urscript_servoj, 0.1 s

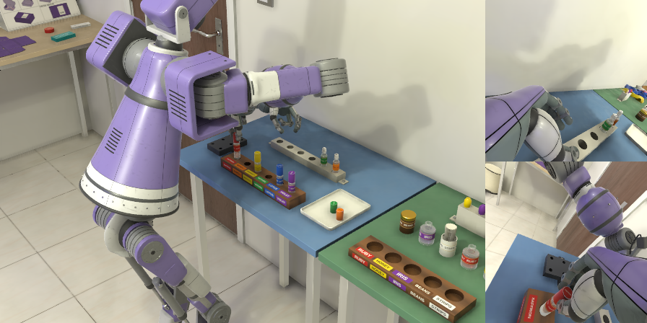R joints 110 25 -116 128 41 -43 55, 319 68 933, 0 0 -100, 35 94 0, 11, tips 14 35 123, 24 61 125, 6 61 124, -10 43 55. L joints 63 38 -62 76 121 -39 -8, 515 38 901, -33 -78 -53, -92 39 0, 34, tips 15 -22 124, 24 -71 126, 6 -72 126, -10 -40 66. Torso joints 479. Base. Camera -742 -1316 1868, 53 68 -51, 78 -63 -3
servoj([1.9238, 0.4339, -2.0296, 2.2298, 0.7238, -0.7458, 0.9625]) # right
rq_move(225) # right
set_thumb([0.014, 0.035, 0.123]) # right
set_index([0.024, 0.061, 0.125]) # right
set_middle([0.006, 0.061, 0.124]) # right
set_ring([-0.010, 0.043, 0.055]) # right
servoj([1.1048, 0.6648, -1.0770, 1.3204, 2.1178, -0.6874, -0.1447]) # left
rq_move(164) # left
set_thumb([0.015, -0.022, 0.124]) # left
set_index([0.024, -0.071, 0.126]) # left
set_middle([0.006, -0.072, 0.126]) # left
set_ring([-0.010, -0.040, 0.066]) # left
set_torso([0.479])
set_base([0.000, 0.000, 0.0000])

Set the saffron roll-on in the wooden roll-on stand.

servoj([1.9205, 0.4278, -2.0451, 2.2227, 0.7012, -0.7376, 0.9780]) # right
rq_move(255) # right
set_thumb([0.016, 0.051, 0.117]) # right
set_index([0.021, 0.049, 0.120]) # right
set_middle([0.006, 0.056, 0.123]) # right
servoj([1.1064, 0.6663, -1.0773, 1.3235, 2.1170, -0.6865, -0.1423]) # left
set_middle([0.006, -0.071, 0.126]) # left
